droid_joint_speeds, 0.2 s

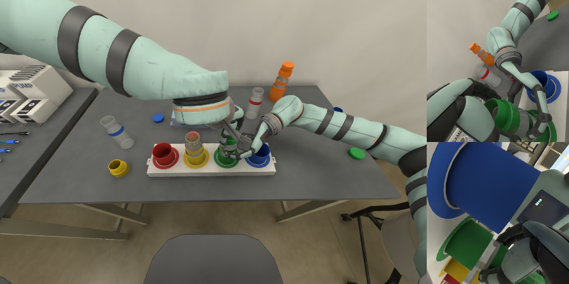R joints 68 61 -62 103 -47 78 -11, 411 -48 92, 10 95 -29, -99 11 0, 41, tips 12 13 105, 17 67 105, 3 67 105. L joints 130 44 -95 124 -124 65 -113, 410 -47 145, 0 0 -100, -84 55 0, 59, tips 13 -3 105, 18 -75 105, 4 -75 106. Torso joints 191. Base. Head 0 43. Camera 174 -1 440, 59 0 -81, 0 -100 0

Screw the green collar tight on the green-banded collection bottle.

[0.00, 0.00, 0.00, 0.00, 0.00, 0.00, 0.00, 0.67, 0.000, 0.000, 0.000, 0.000, 0.000, 0.000, 0.000, 0.000, 0.000, 0.12, -0.16, -0.03, -0.04, -0.09, 0.38, 0.45, 0.27, 0.000, -0.006, 0.000, 0.000, 0.000, 0.000, 0.000, 0.000, 0.000, 0.000, 0.000, 0.000, 0.00, 0.00, 0.00]
